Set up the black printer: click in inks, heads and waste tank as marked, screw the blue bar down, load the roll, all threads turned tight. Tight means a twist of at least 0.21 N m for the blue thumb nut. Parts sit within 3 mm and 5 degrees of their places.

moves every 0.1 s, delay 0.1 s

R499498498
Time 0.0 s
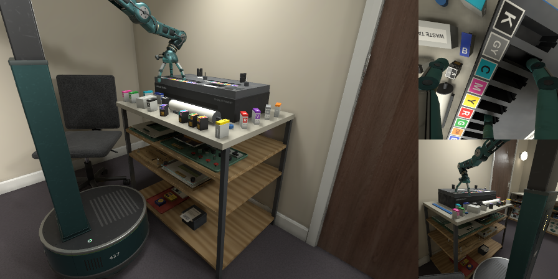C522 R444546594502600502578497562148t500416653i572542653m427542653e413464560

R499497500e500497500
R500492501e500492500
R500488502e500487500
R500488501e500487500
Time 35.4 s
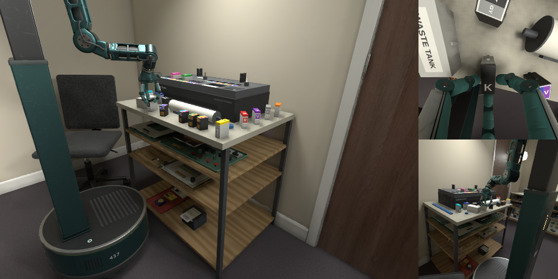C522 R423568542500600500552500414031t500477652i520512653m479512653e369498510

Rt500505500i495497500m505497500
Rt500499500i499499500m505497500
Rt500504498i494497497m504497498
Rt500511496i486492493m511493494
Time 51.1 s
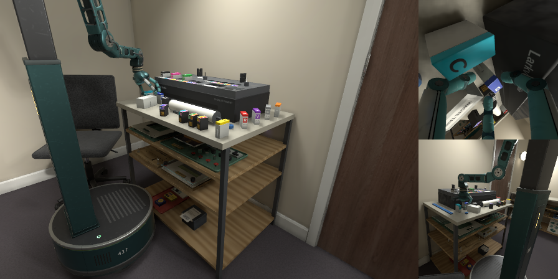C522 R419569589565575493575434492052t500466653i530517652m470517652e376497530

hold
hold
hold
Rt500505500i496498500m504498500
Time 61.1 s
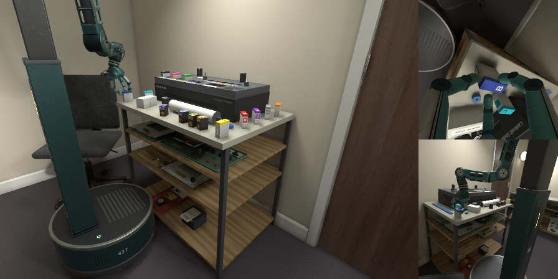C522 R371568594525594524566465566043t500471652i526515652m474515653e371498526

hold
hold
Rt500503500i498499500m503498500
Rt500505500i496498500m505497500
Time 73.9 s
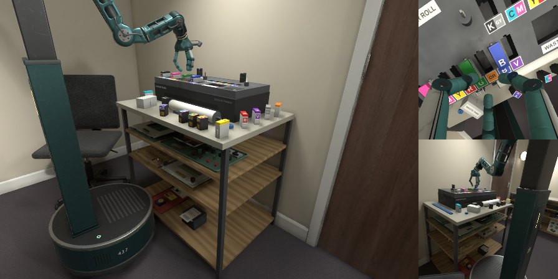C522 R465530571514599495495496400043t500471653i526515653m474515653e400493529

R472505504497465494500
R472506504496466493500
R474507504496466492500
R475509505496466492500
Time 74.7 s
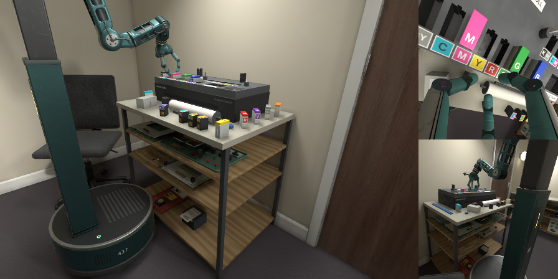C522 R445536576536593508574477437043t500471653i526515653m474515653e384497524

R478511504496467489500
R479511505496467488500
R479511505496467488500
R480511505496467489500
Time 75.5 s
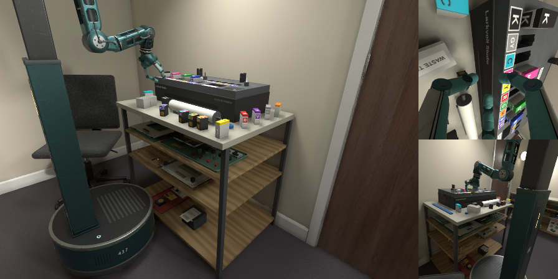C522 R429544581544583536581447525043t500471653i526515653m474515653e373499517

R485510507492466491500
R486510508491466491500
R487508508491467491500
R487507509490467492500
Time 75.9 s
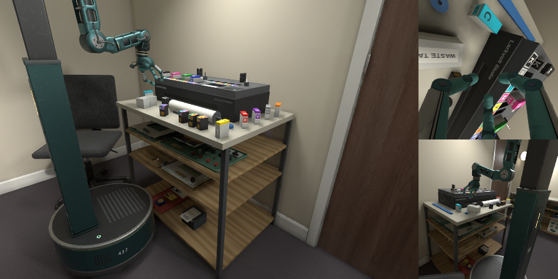C522 R422548584535582545551443564043t500471653i526515653m474515653e373499517

R487507508489467493500
R487507509489467494500
R488506509488467494500
R488505510488467494500
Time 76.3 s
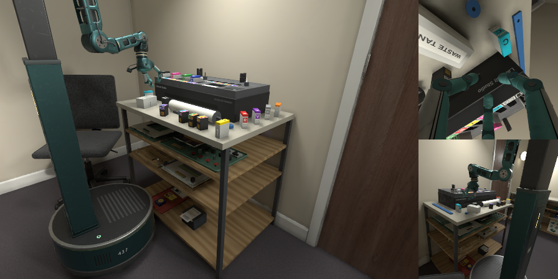C522 R417551588521587545509452587043t500471653i526515653m474515653e374498521

R487504509487467495500
R487503510487467495500
R487503510486468495500
R487503511486468496500
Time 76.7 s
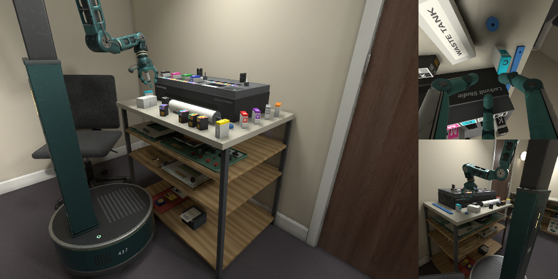C522 R411553592508593535464470588043t500471653i526515653m474515653e376498527

R487502511486468496500
R487502510486468496500
R488502510487469497500
R490502509488472498500
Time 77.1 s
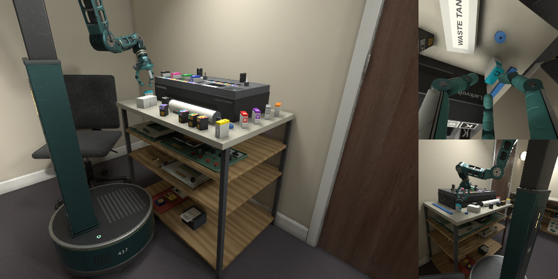C522 R406554596501599517426489566043t500471653i526515653m474515653e376496535

R491503508490476498500
R492505507491480498500
R494510505493485499500
R497516503496492500500
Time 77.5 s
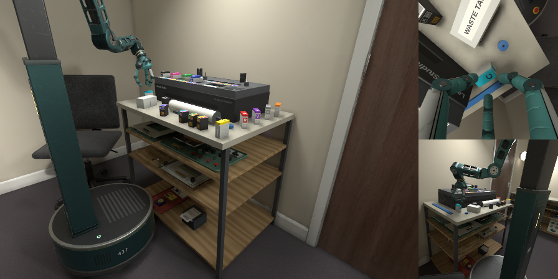C522 R403556599500600502408499539043t500471653i526515653m474515653e375495540

R499515501499497500500
hold
hold
R500500500
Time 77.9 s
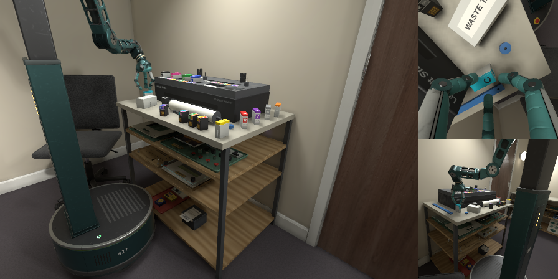C522 R402561599500600500406500535043t500471653i526515653m474515653e375495541

hold
R500504501
R500509501500499500500
R500513501
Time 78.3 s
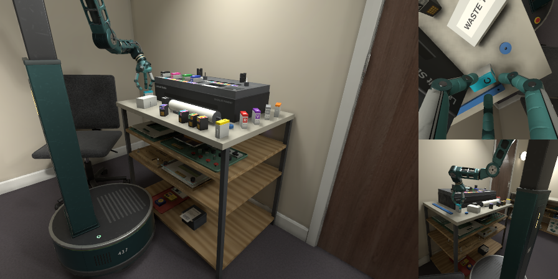C522 R402563599500600500406500534043t500471653i526515653m474515653e375494541

R500515500
R500513500
R500509500
R500504500
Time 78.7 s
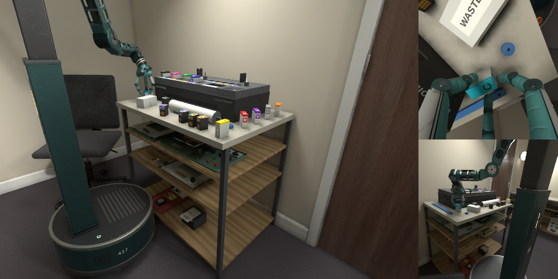C522 R402568600500600500406500534043t500471653i526515653m474515653e375494542

hold
hold
Rt500504500i497498500m503498500
Rt500506500i495497500m505497500
Rt500506500
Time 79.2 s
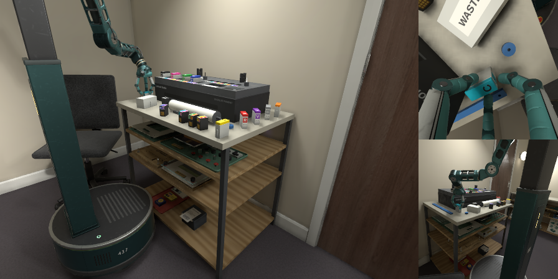C522 R402568600500600500406500534035t500475653i523513653m477513653e375494542

Rt500506500i495497500m505497500
Rt500506500i495497500m505497500
Rt500506500i495497500m505497500
Rt500501500i495497500m500500499
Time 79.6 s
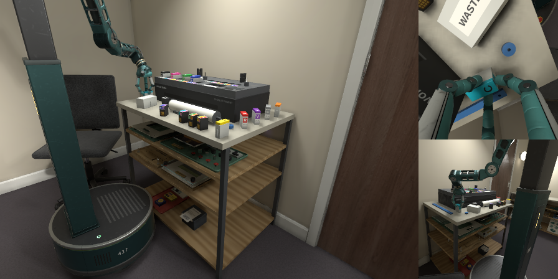C522 R402568600500600500406500534027t500479654i519511653m480511653e375494542

Rt500505497i495497497m506496497
Rt500512494i487493493m514492493
Rt500516492i483490489m520488489
R500499500t500512495i487493493m516490492
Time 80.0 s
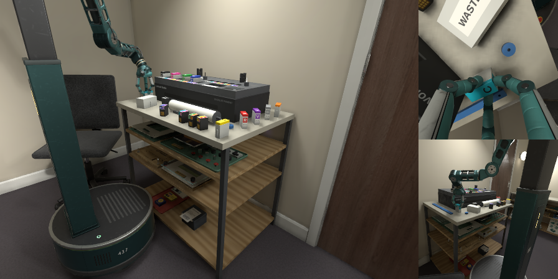C522 R402568600500600500406500534023t500481652i516509652m481511652e375494542

R500494500
R500487500
R500477500
R500472500
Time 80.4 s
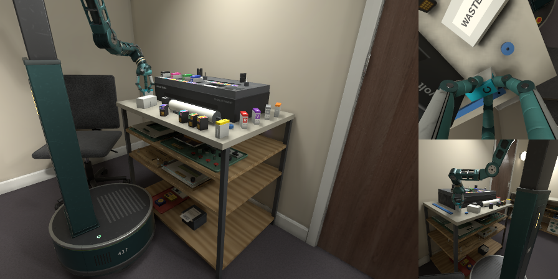C522 R402563600500600500406500534023t500481652i516509651m481511652e375494541

R500481500t500514494i486492493m517489491
R500493500t500515493i484491492m519488490
Rt500517492i483490490m521487488
Rm521487488
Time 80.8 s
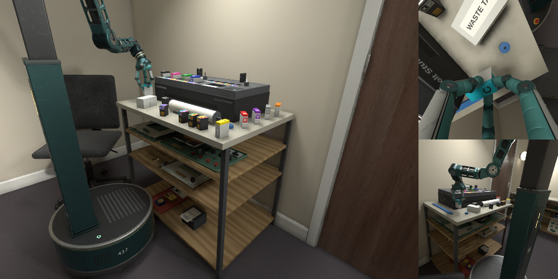C522 R402558599500600500406500534022t500481652i516509651m481511652e375495541

Rm521487488
R500499500m521487488
R500489500
R500475500m521486488
R505460496501498500500m521486488
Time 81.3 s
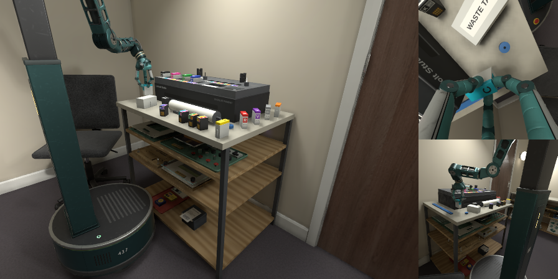C522 R402555600500600500406500534022t500481652i515509651m481511652e375495540

R511450490501495501500i483491491m521486488
R520446486502493501500i483491491m521486488
R530447485504492500500i483491491m521486488
R542455493505494499500i483491491m521486488
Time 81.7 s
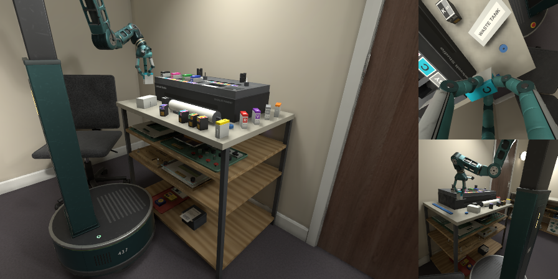C522 R408535596499600503404498527022t500481652i516509651m481511652e377496537

R552467503505498498500i483491491m521486488
R555479513505500497500i483491491m521486488
R553487515505501497500i483491491m520486488
R544497514504500498500i483491491m520486488
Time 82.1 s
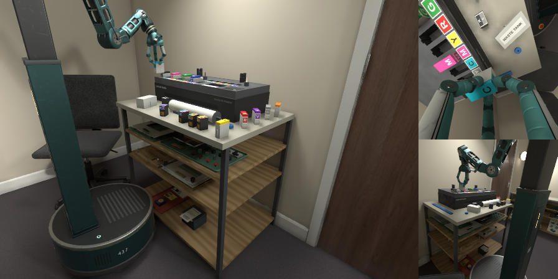C522 R429522597502599510403499524022t500481652i516509651m482511652e385493542

R534507511503500499500t499517492i483491491m520486488
R520516506502500499500t499517492i483491491m520485488
R508520503502500499500t499517492i483491491m520485488
R500517500t499517492i483492491m520485488
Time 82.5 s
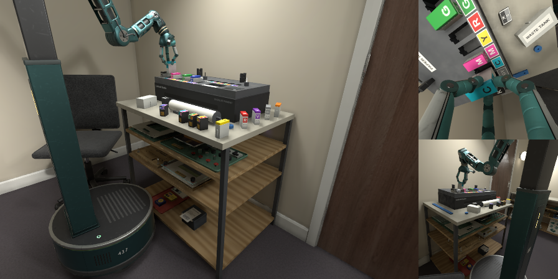C522 R441527600503599514403499524022t500481652i516509651m481511652e389492544

R499508500t499517492i483492491m520485488
Rt499517492i483492491m520485488
Rt499517492i483492491m520485488
Rt499517492i483492491m520485488
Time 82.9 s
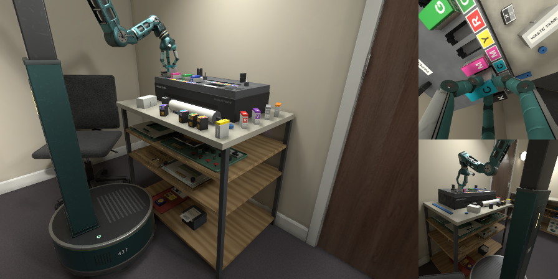C522 R441529600503599515403500524022t500481652i516509651m481511652e389492543

R500501500t499517492i483492491m520485488
R500503500t499517492i483492491m520485488
R499504500t499517492i483492491m520485487
R500504500t499517492i483492491m520484487
R500502499t499517491i483492491m520484487
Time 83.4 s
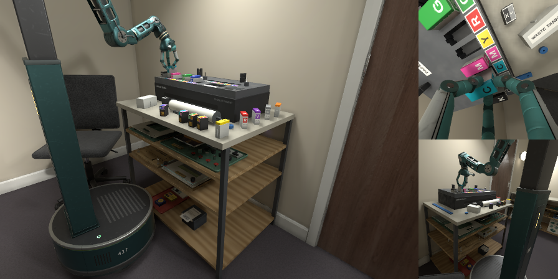C522 R441531600503599515403500524022t500481652i516509651m482511652e389492543

R500501498500501499500t499517491i483492491m520484487
R499500498499501498500t499517491i483492491m520484487
R497500499497500497500t499517492i483492491m520484487
R497501502495500498500t499517492i483492491m520484487
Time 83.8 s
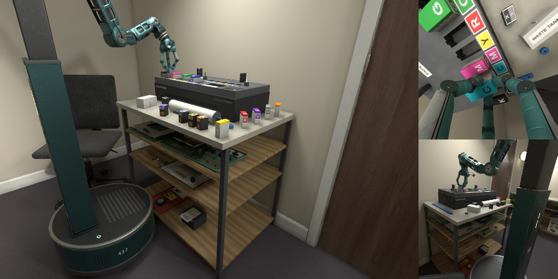C522 R441531600506599513403502524022t500481652i516509651m481511652e388492542

R499502504493500499500t499517492i483492491m520484487
R500503505493500500500t499517492i483493492m520484488
R501505504495500502500t499517492i484493492m520484488
R502505503497500503500t499517492i484493492m520484487
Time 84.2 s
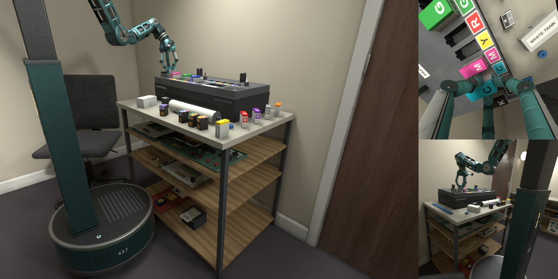C522 R441532601505600504403504524022t500481652i516509652m481511652e389490547

R502504501498500502500t499517492i483493492m520484487
R501503500t499517492i484493492m521484487
R500503500t499517492i484493492m521484487
R500503500t499517492i484493492m520484487
